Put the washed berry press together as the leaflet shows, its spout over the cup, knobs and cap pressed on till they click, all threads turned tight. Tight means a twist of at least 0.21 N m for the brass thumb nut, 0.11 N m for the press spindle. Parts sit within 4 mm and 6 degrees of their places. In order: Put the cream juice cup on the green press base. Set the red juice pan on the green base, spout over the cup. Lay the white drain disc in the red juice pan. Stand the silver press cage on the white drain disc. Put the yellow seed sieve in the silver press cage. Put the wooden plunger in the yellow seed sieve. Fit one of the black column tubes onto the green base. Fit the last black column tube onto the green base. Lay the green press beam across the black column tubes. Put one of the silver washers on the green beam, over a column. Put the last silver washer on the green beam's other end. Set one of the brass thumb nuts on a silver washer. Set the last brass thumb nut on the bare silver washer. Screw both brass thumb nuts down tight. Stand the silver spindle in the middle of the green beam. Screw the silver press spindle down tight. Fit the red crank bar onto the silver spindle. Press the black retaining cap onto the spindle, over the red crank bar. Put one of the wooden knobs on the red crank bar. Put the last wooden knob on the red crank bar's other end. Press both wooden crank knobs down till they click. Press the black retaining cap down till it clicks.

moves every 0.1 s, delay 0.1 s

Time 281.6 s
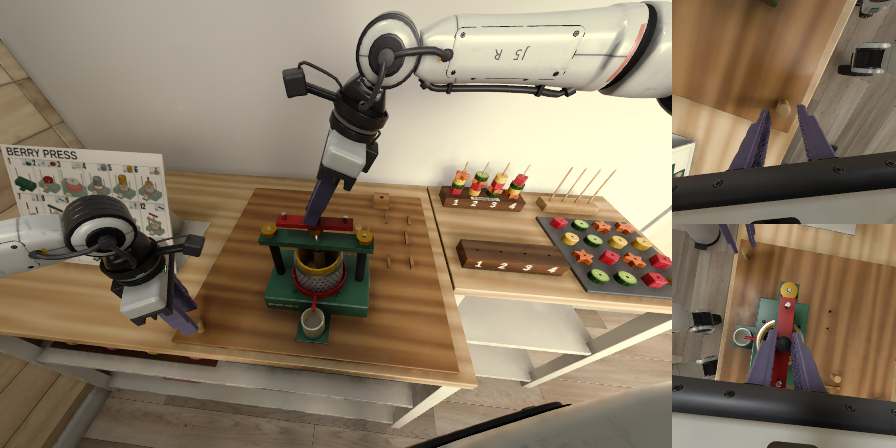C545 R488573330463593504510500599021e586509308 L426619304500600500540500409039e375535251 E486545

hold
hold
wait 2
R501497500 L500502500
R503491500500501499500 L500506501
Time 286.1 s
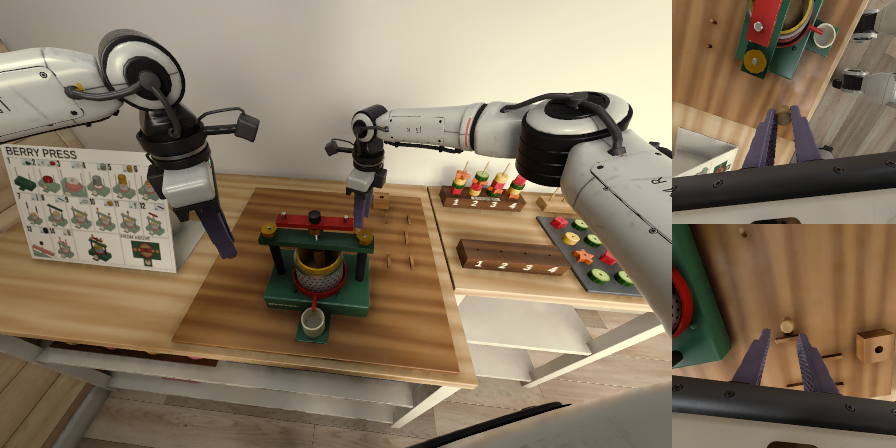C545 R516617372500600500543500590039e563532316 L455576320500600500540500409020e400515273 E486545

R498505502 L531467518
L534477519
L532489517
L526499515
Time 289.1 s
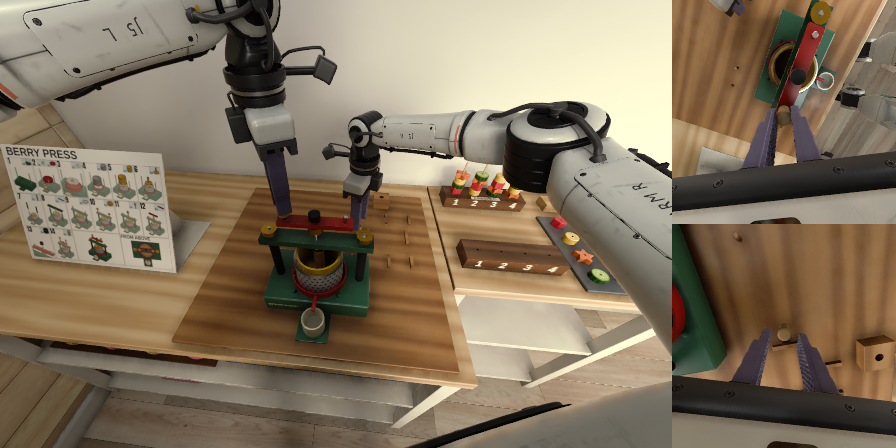C545 R516619373500600500543500590039e562533317 L476569331500600500540500409020e421512282 E486545

L500505500
hold
hold
hold
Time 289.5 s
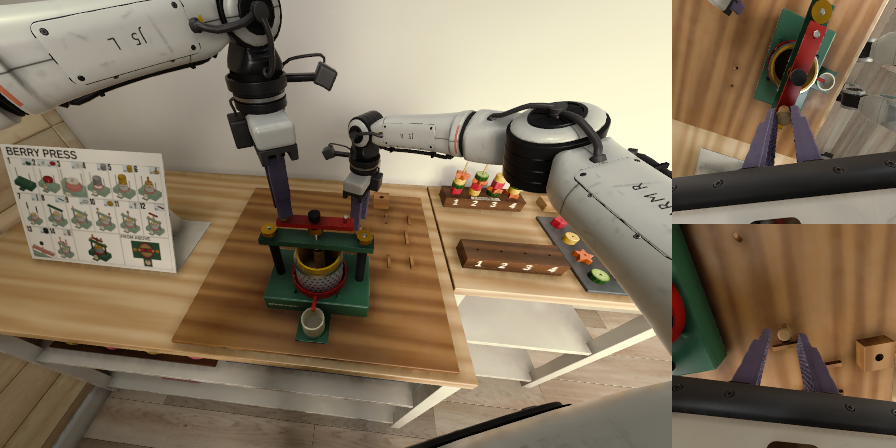C545 R516619373500600500543500590039e562533317 L476570331500600500540500409020e420513282 E486545

L500500500500500500511
hold
hold
hold
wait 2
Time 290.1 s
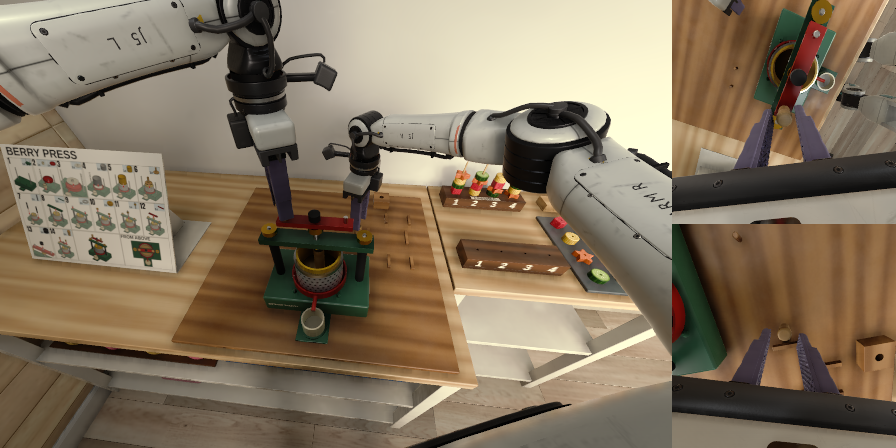C545 R516619373500600500543500590039e562533317 L476570331500600500540500409031e420513282 E486545

R500501500 L499497500
R500505501 L498492499
R499510501 L495486498
R499515500 L488480497
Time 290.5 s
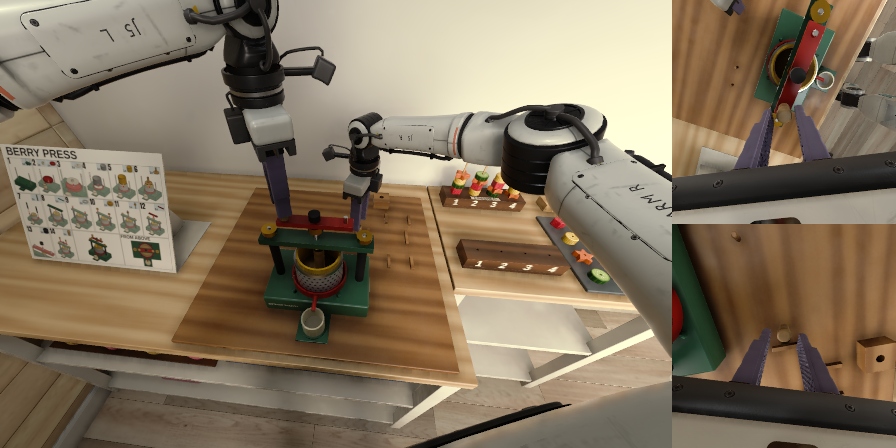C545 R515621373500600500544500590039e561534317 L475567331500600500540500409031e420511281 E486545

R500516500 L478480495
R500512500 L466490492
R500507500 L457501490
L454510489
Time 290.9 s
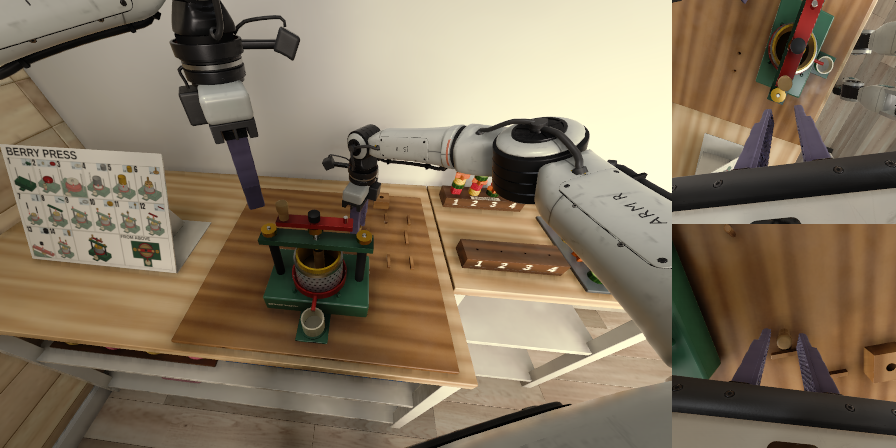C545 R515627373500600500543500590039e560537317 L461562328500600500540500409031e408510276 E486545

L455517489
L457523490
L460527491
L465531492
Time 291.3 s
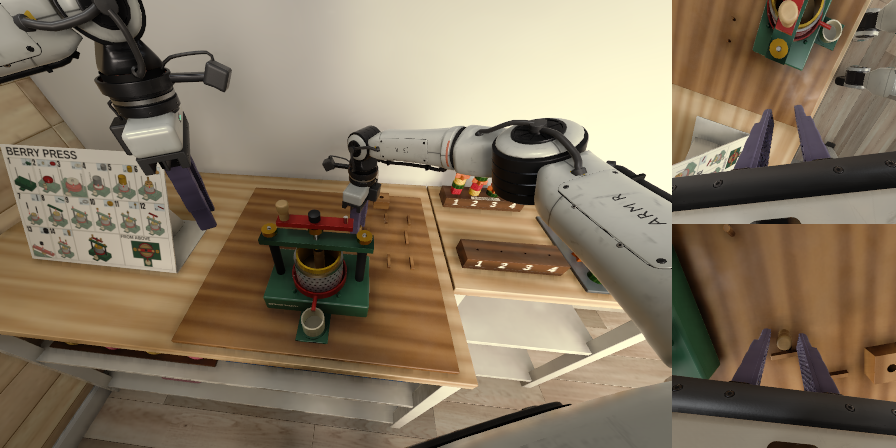C545 R516627373500600500543500590039e560537317 L441572323500600500540500409031e392516268 E486545

L472531493
L479528495
L486522497
L492515498
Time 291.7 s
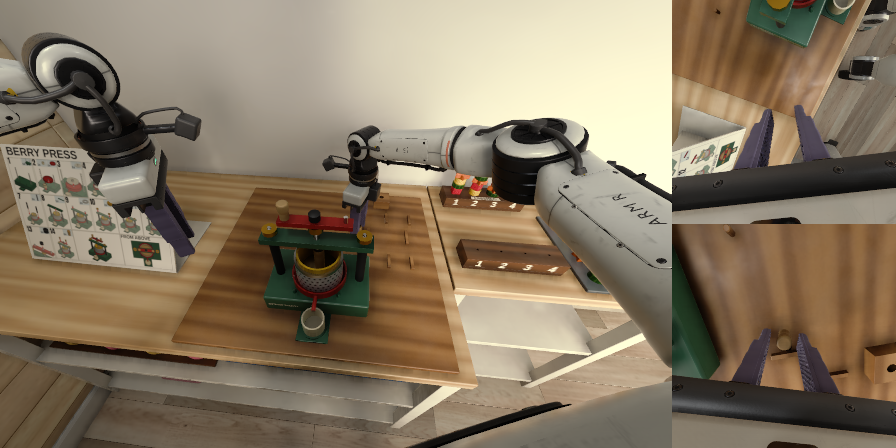C545 R516627373500600500543500590039e560537317 L431584321500600500540500409031e385523262 E486545

L496508499
hold
L500501500
R500500500500500500473
hold
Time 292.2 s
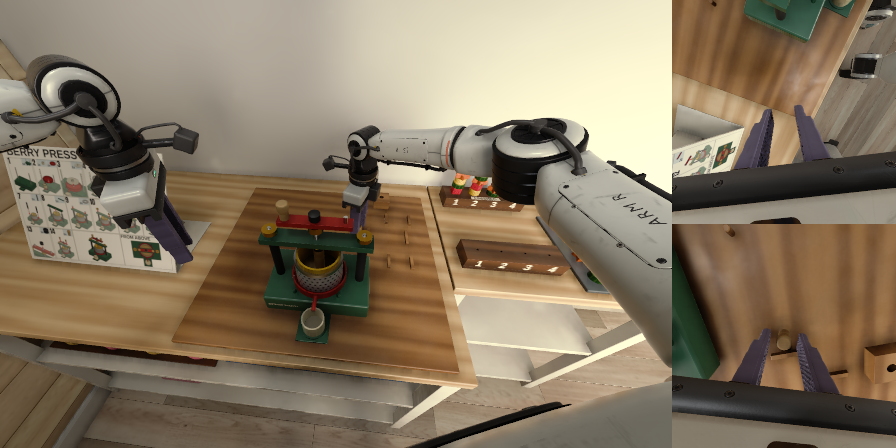C545 R516627373500600500543500590039e560537317 L430586321500600500540500409031e384524262 E486545

hold
hold
hold
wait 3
R500494499500502500500
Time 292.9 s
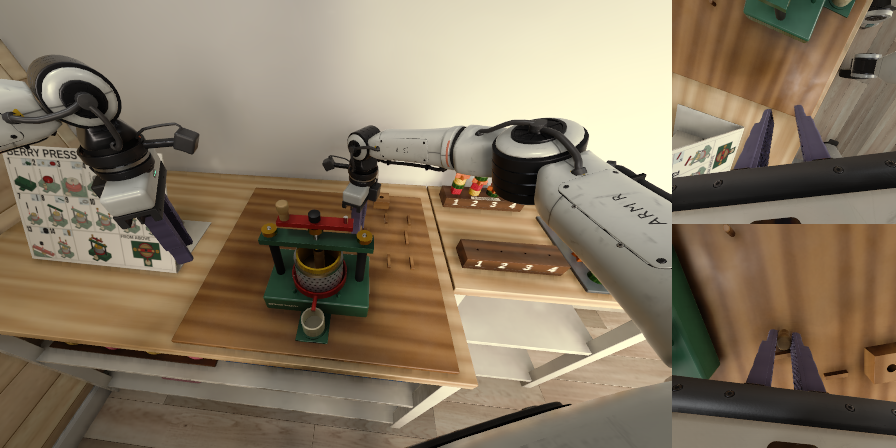C545 R515627373500600500543500590020e560537317 L430586321500600500540500409031e384524262 E486545

R499487496500504500500
R497477490500508500500
R496469483500513500500
R495462478499516500500
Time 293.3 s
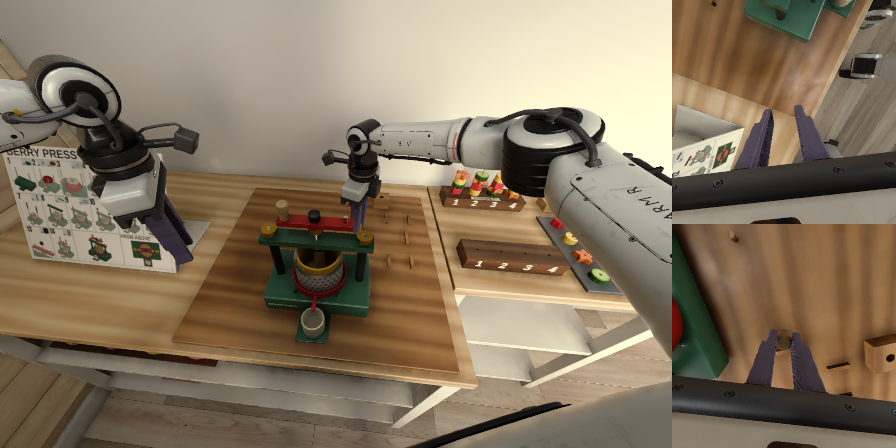C545 R514619370500600501552499585020e565530316 L430586321500600500540500409031e384524262 E486545

R495459476499517500500
R494458476499517500500
R494457477499518500500
R494457479499518500500e507471492
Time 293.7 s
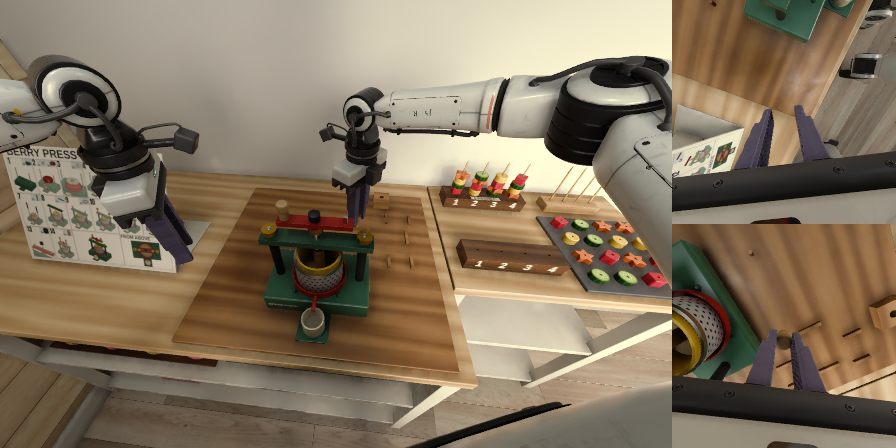C545 R512601359500600501572499569020e571518314 L430586321500600500540500409031e384524262 E486545

R495457480499517500500
R495456480499517500500
R495456479500518500500
R495458478500518500500
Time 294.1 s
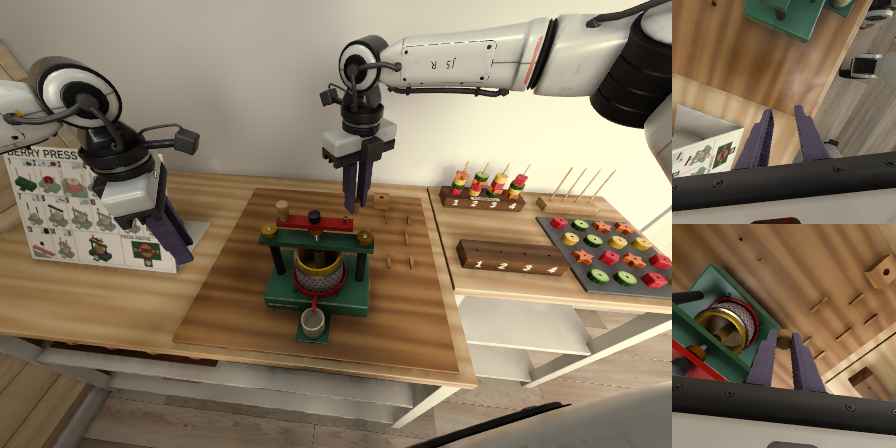C545 R510581350500600501588500547020e574506310 L430586321500600500540500409031e384524262 E486545

R494460476499517500500
R493466473499516500500
R492475470500515500500
R492488471500513500500
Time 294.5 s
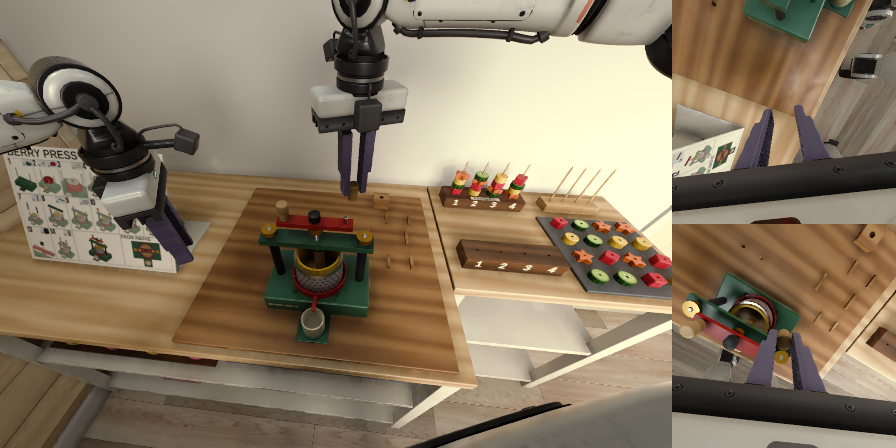C545 R507565339500600501597500522020e575497305 L430586321500600500540500409031e384524262 E486545

R493499474499510500500e500490494
R496505483499507500500
R498506492499504500500
R499504497499502500500
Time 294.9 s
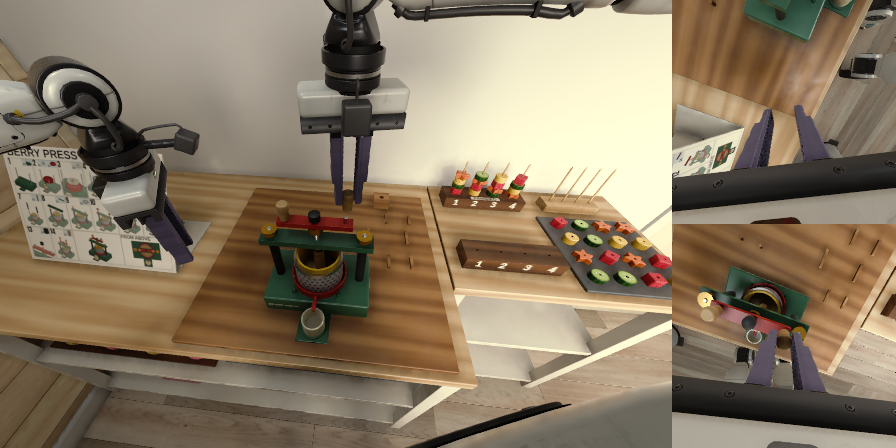C545 R504564329500600501600500509020e575494304 L430586321500600500540500409031e384524262 E486545

R500502499500501500500
hold
hold
hold
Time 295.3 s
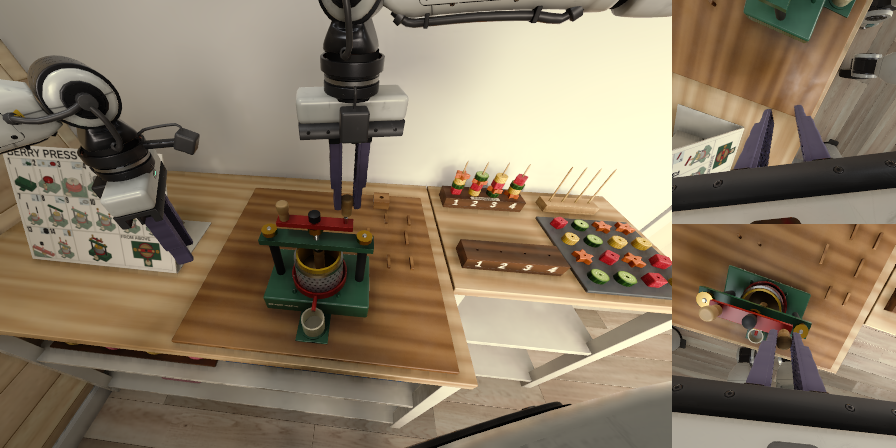C545 R504565329500600500600500507020e575494304 L430586321500600500540500409031e384524262 E486545

R499502501
R499504501
R500505501
R500505500
R500505500
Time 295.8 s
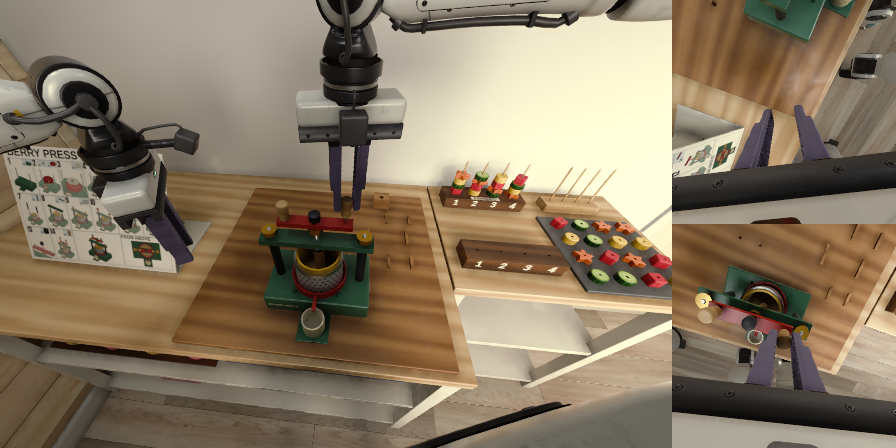C545 R504567329500600500600500507020e575495304 L430586321500600500540500409031e384524262 E486545

R500505500
R500505501
R500505501
R499505500
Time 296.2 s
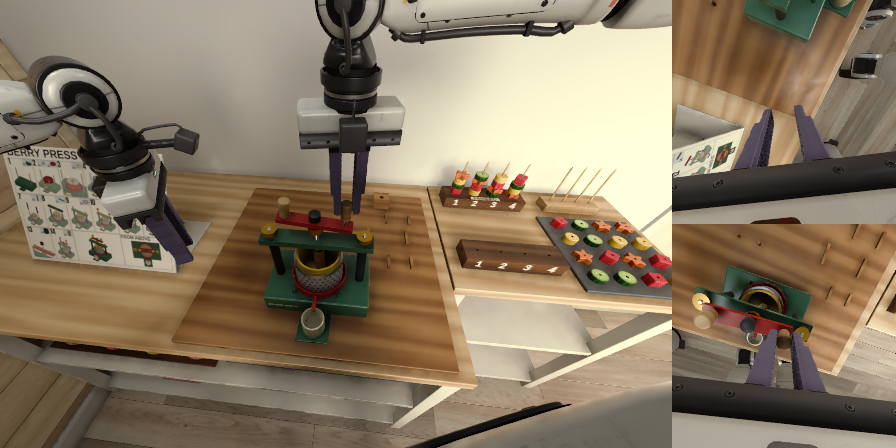C545 R504569329500600500600500507020e574496305 L430586321500600500540500409031e384524262 E486545

R499505500
R500500500
R499499500
hold
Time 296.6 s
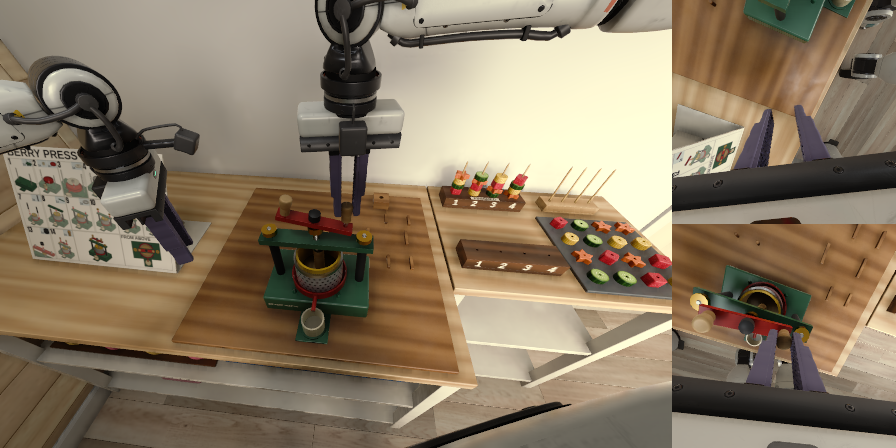C545 R504569329500600500600500507020e575496305 L430586321500600500540500409031e384524262 E486545

hold
hold
hold
hold
R500502501
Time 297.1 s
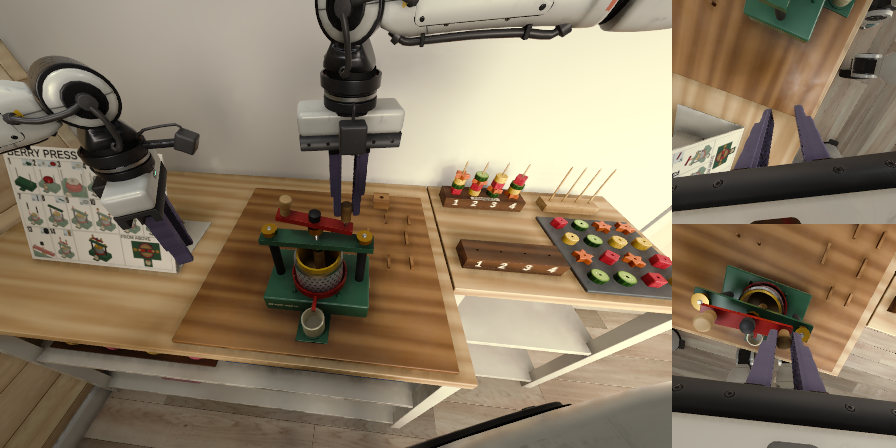C545 R504569329500600500600500507020e575496305 L430586321500600500540500409031e384524262 E486545

R500504500
R499504500
hold
R500500500
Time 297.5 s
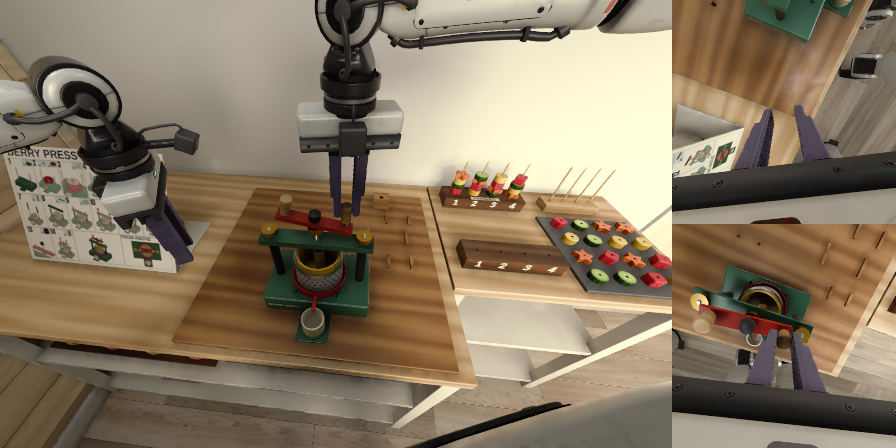C545 R504570329501600500600499507020e574496305 L430586321500600500540500409031e384524262 E486545

hold
hold
hold
hold
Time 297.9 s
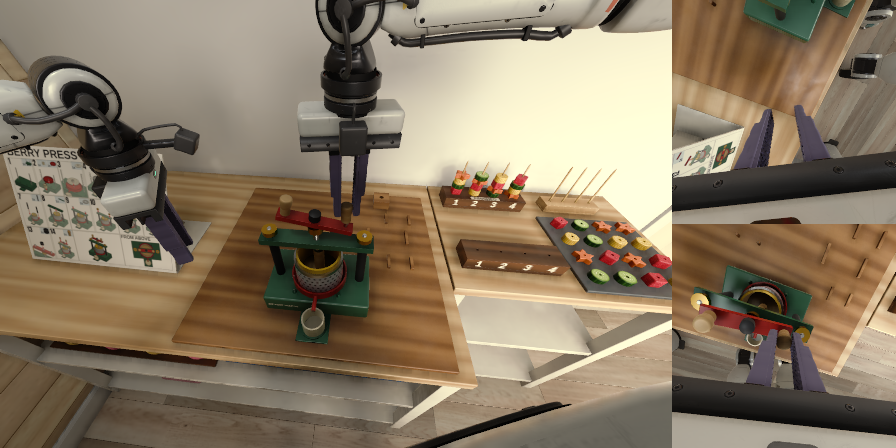C545 R504569329500600500600500507020e575496305 L430586321500600500540500409031e384524262 E486545

hold
R500501500500500500511
hold
hold
hold
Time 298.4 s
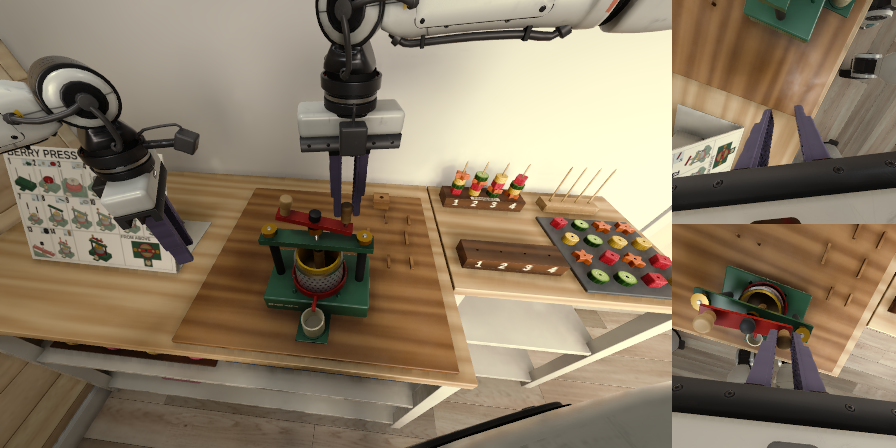C545 R504570329500600500600500507032e575496305 L430586321500600500540500409031e384524262 E486545

R499500501
R499496500
R500492500
R500487500
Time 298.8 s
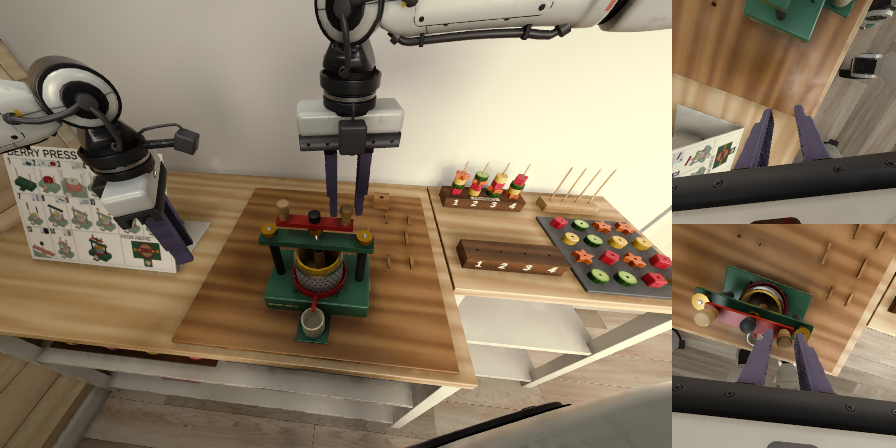C545 R504568329500600500600500507031e575496305 L430586321500600500540500409031e384524262 E486545

R500485500500500500540
R494489500500502500540
R488493501500504500540
R479495502500505500540
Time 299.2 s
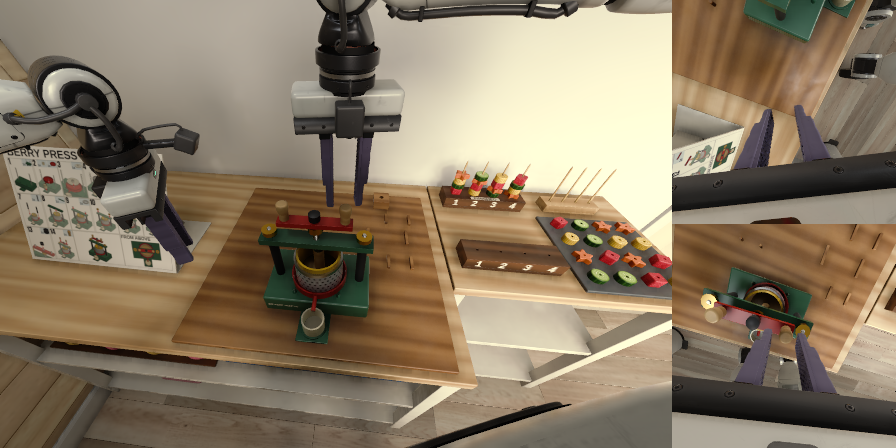C545 R501563329500600500600500504057e572494304 L430586321500600500540500409031e384524262 E486545

R473496501500507500540
R475501501500507500529
R481506501500506500500
R490509501500504501500
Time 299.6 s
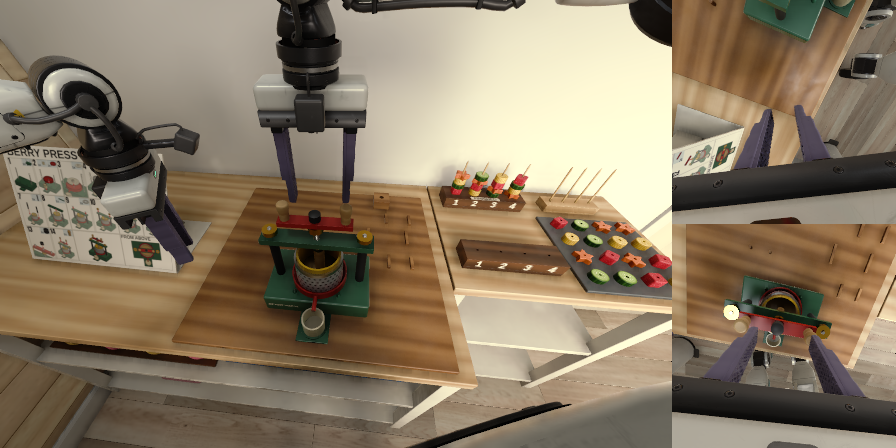C545 R491563330501600500600499494097e561494305 L430586321500600500540500409031e384524262 E486545

R496507501500502501500
R500504500
hold
hold
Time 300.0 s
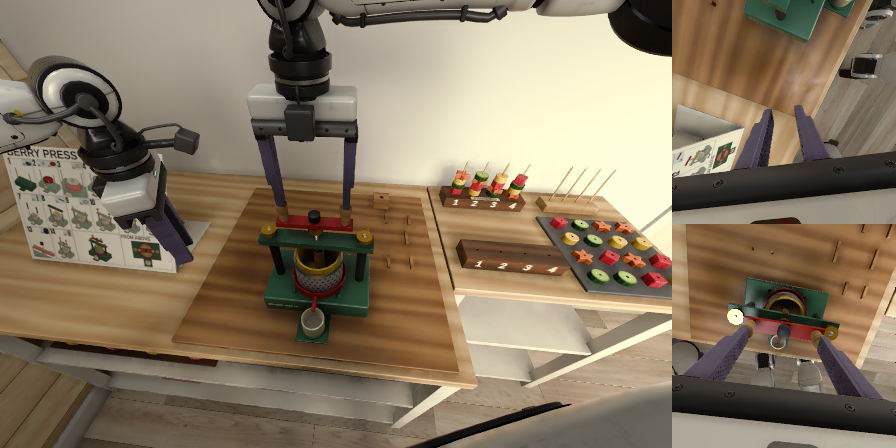C545 R490565330500600500600500492100e561494306 L430586321500600500540500409031e384524262 E486545

hold
R500503500
R500507500
R500511500
R500515500
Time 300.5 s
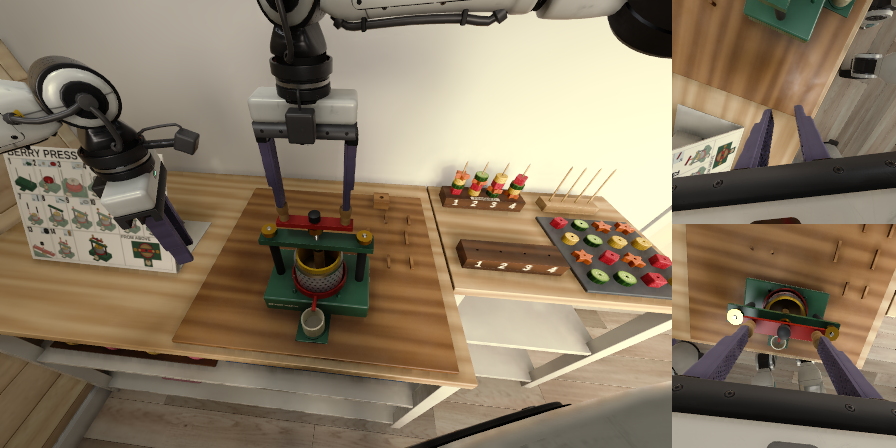C545 R490566330500600501600501492101e561495306 L430586321500600500540500409031e384524262 E486545

R500518501
R500520501
R500520501
hold
hold
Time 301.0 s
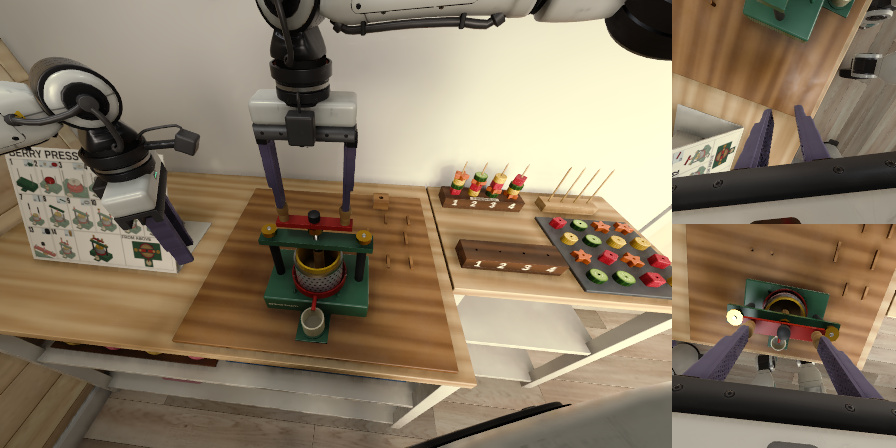C545 R490566331500600501600500492101e561495307 L430586321500600500540500409031e384524263 E486545

R500514501
R500507501
R501495500
R504483500500500500500
R515478499
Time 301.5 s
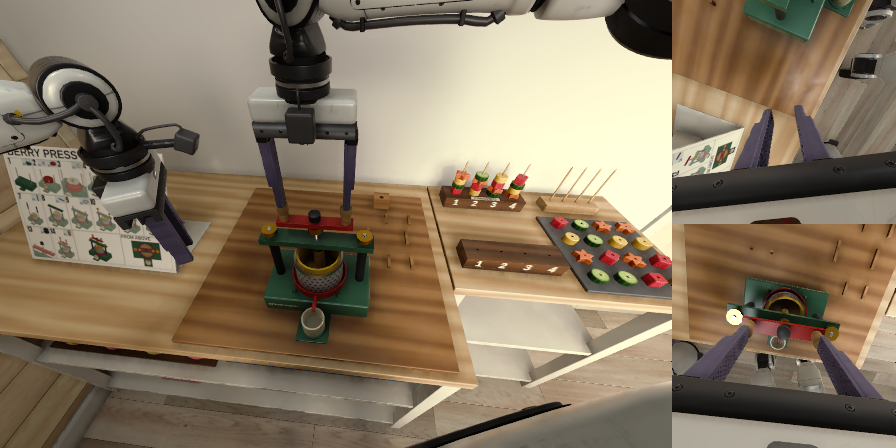C545 R490564330500600500600500493100e561494305 L430586321500600500540500409031e384524261 E486545

R528484497e527490492
R540490496
R547493495
R548494495
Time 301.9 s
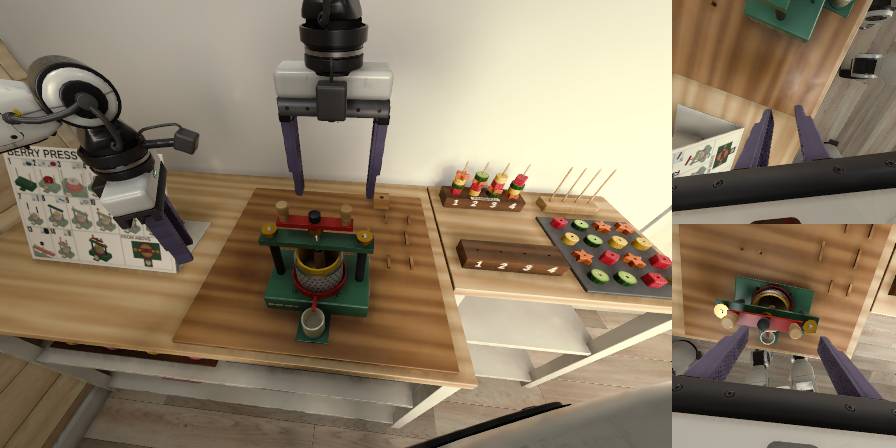C545 R501558329500600500600500492100e572491302 L430586321500600500540500409031e384524262 E486545

R545495495
R538496496
R529497497
R520498498
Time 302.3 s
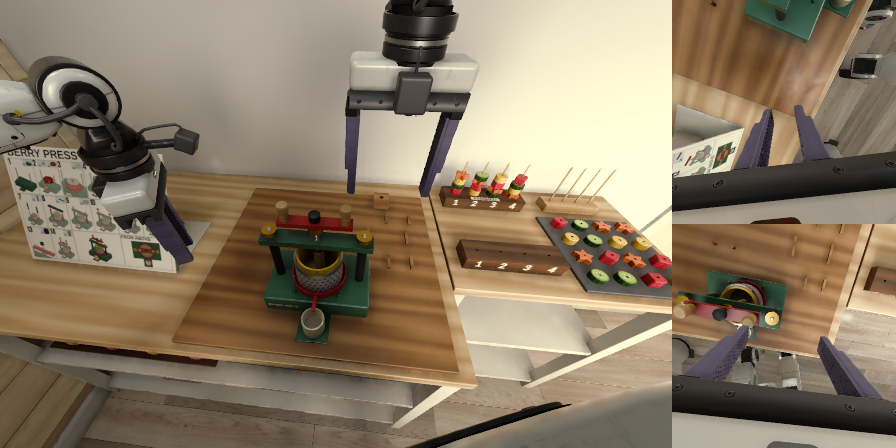C545 R523556327499600500600501492100e593494296 L430586321500600500540500409031e384524262 E486545

R512499499
hold
R501500500
hold
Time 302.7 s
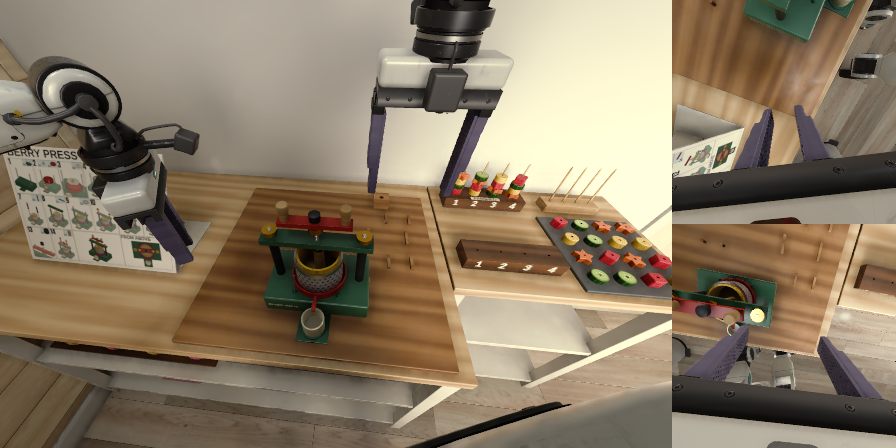C545 R527555326500600500600500493100e595495295 L430586321500600500540500409031e384524262 E486545

hold
R498497500500496500460
R494494501500491500460
R484494502500483500460e486495505
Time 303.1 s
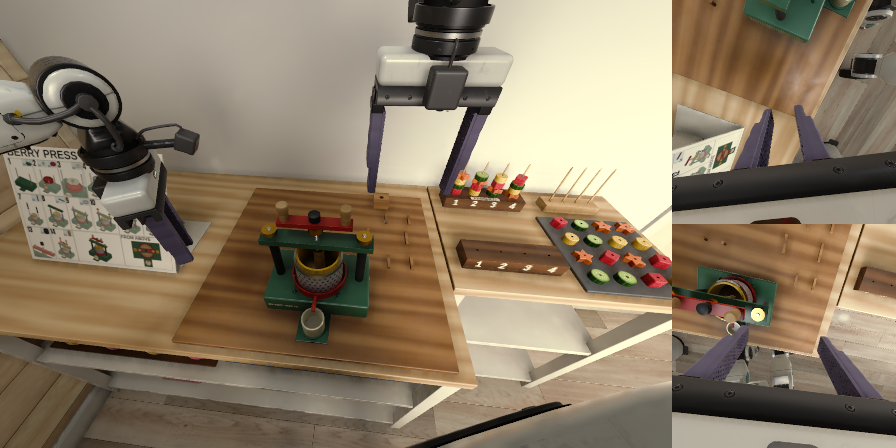C545 R526554326500600500600500499086e594494296 L430586321500600500540500409031e384524262 E486545

R476496503500475500460e479495508
R471500503500470500474
R469505503500469500500
R469508503500468500500
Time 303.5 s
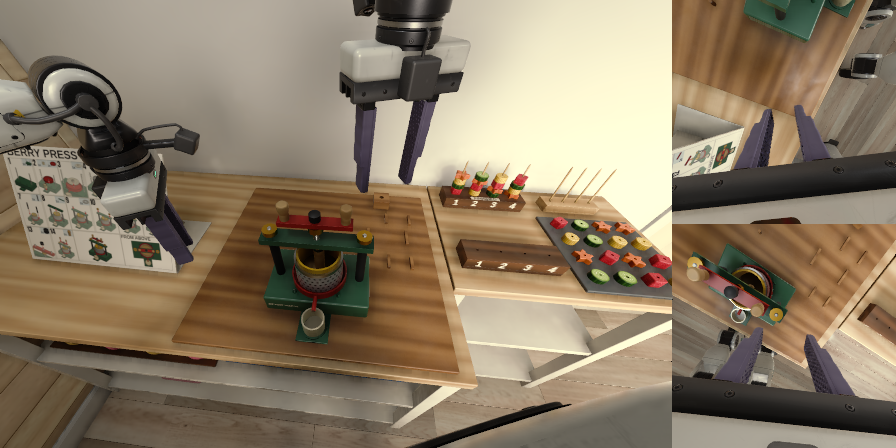C545 R514554328500600500591500541046e583494301 L430586321500600500540500409031e384524262 E486545

R470511503500468500500
R471513503500468500500
R471513504501468501500
R471514504500468501500
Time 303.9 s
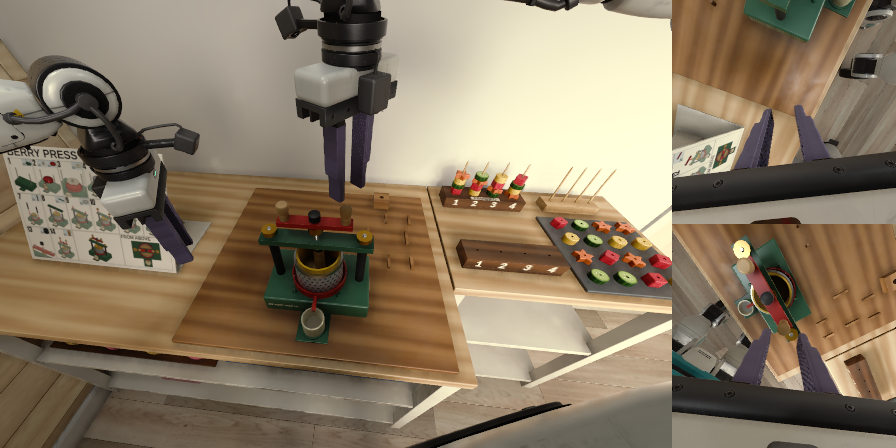C545 R501559329500600500560500580038e572498306 L430586321500600500540500409031e384524262 E486545

R473516503500468500500e476509508
R478518502500471500500
R485518502501476500500
R492518501500483501500
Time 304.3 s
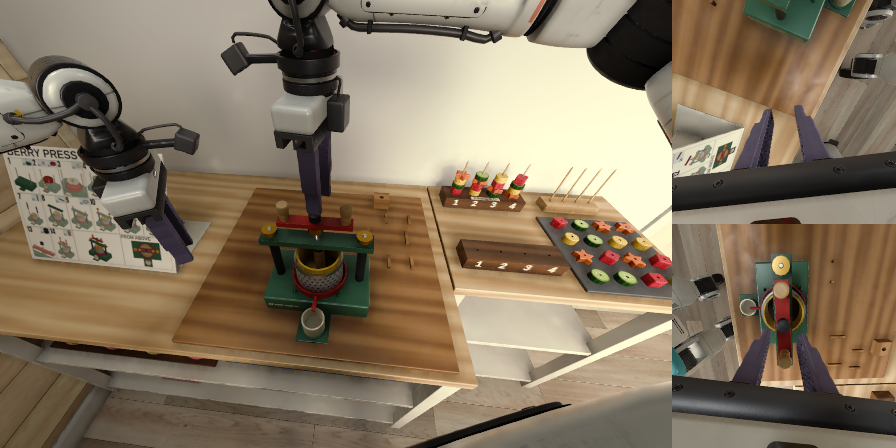C545 R491567330501600500520500598038e563502310 L430586321500600500540500409031e384524262 E486545

R497517500500489501500
R499514500
R500511501500499500471
R500506500
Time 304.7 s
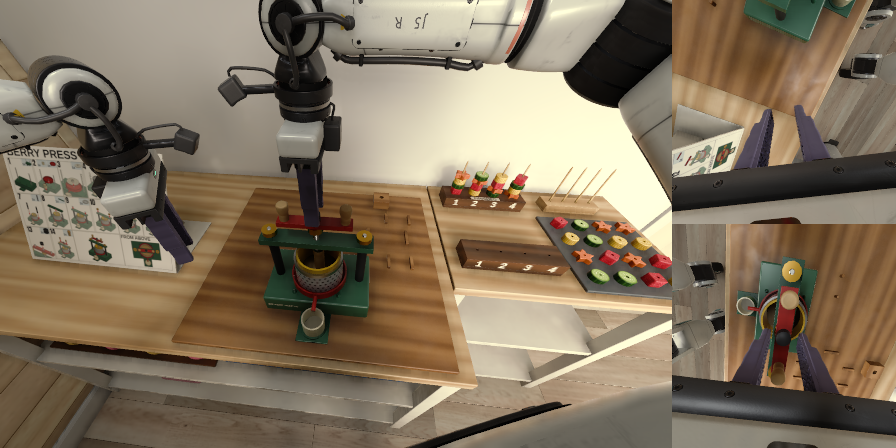C545 R490573330500600500510500599038e563506311 L430586321500600500540500409031e384524262 E486545

hold
hold
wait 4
R500505500
R500509501
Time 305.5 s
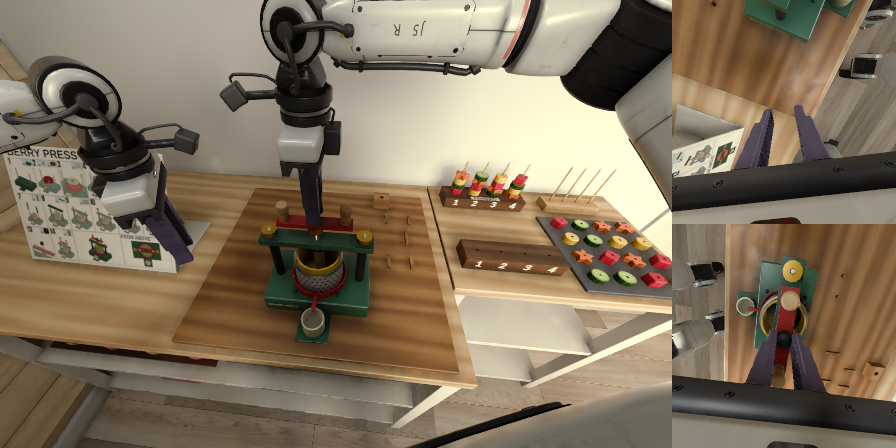C545 R490574330500600500510500599021e563506311 L430586321500600500540500409031e384524262 E486545

R500512501
R500515501
R500515501
hold
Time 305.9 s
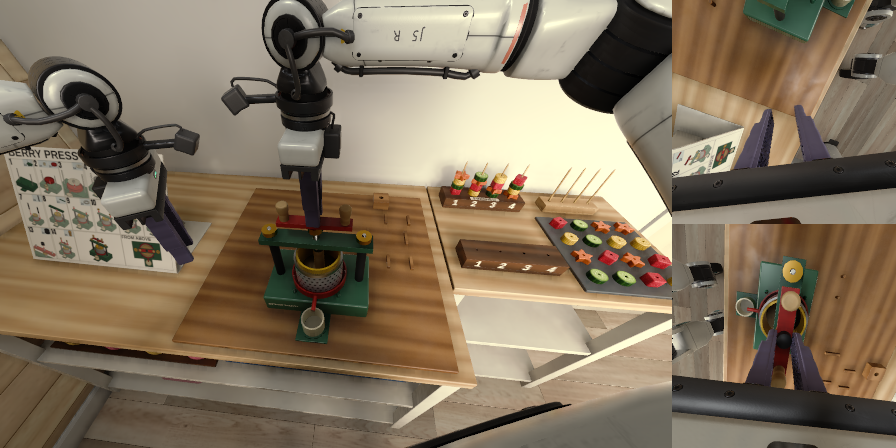C545 R490575331499600500510500599021e563507312 L430586321500600500540500409031e384524262 E486545

hold
hold
R501508501
R501504501
R501501501
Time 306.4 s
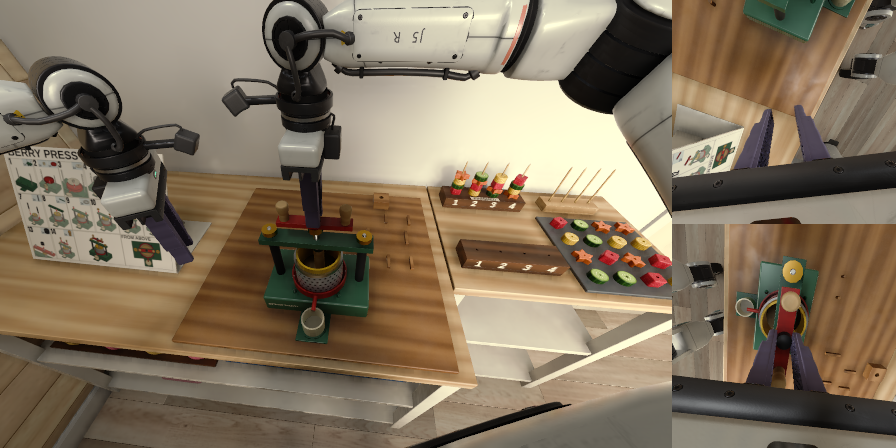C545 R490575330500600500510500599021e563507312 L430586321500600500540500409031e384524262 E486545

R501498501
hold
hold
R500498501501500500515
hold
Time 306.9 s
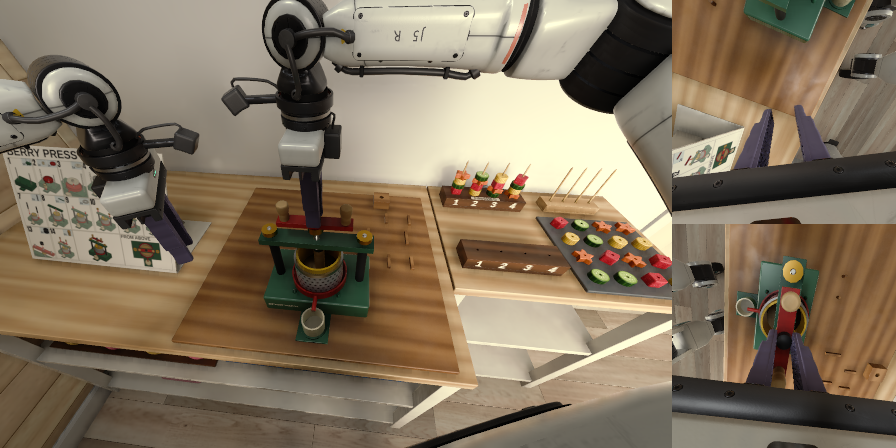C545 R490575330500600500510500599021e563507311 L430586321500600500540500409031e384524262 E486545

hold
hold
hold
hold
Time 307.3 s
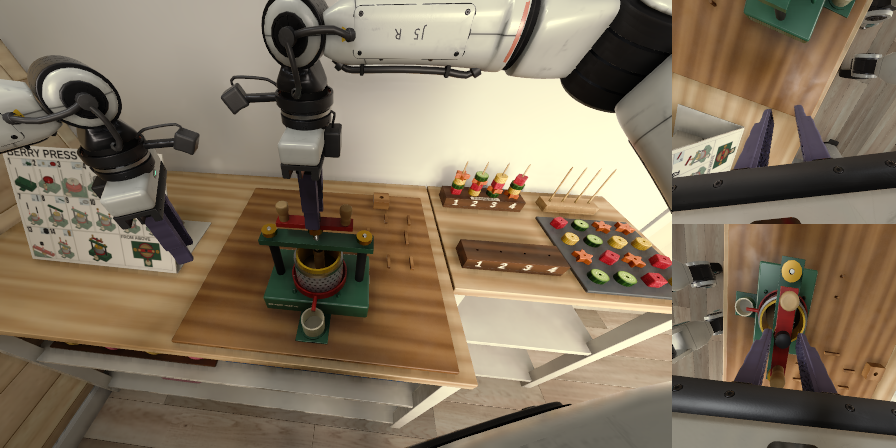C545 R490574330500600501510499599036e563507311 L430586321500600500540500409031e384524262 E486545

R500497500500500500514
R500491500
R501483499
R502474499
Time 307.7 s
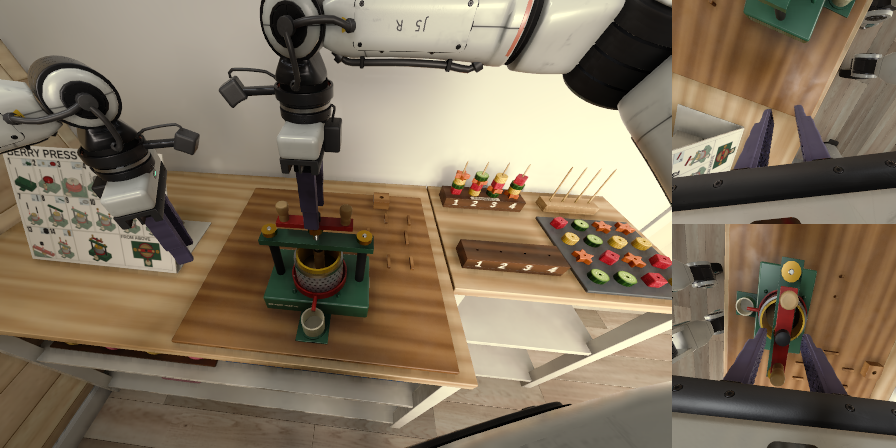C545 R490571330500600501510499599050e563506311 L430586321500600500540500409031e384524262 E486545

R510474498499500499510
R523481496
R536488493500500500500e534493492
R544491492e543495489
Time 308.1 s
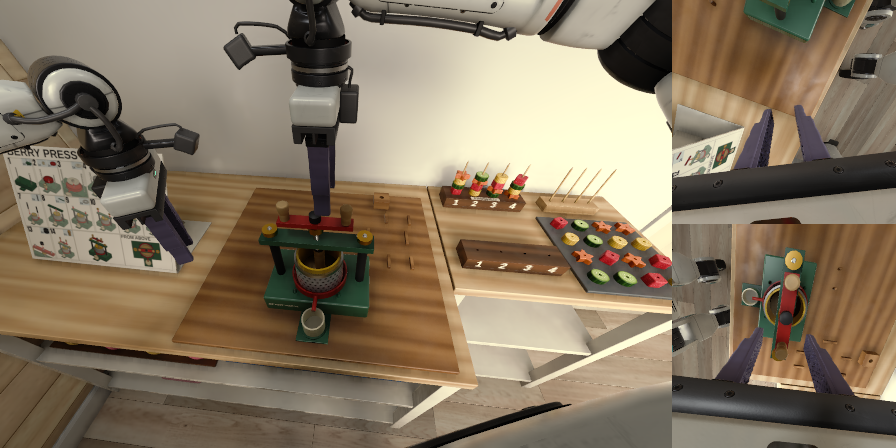C545 R500561328500600500510500599060e572501308 L430586321500600500540500409031e384524262 E486545

R547493491
R545493491
R540494492
R533496493
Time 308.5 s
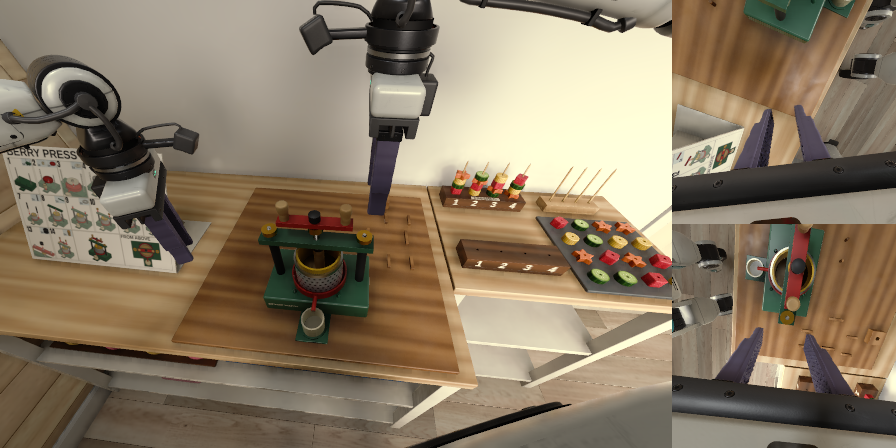C545 R519558325499600501510499599060e590502302 L430586321500600500540500409031e384524262 E486545

R524497495
R514497498
R507499499
R503500500
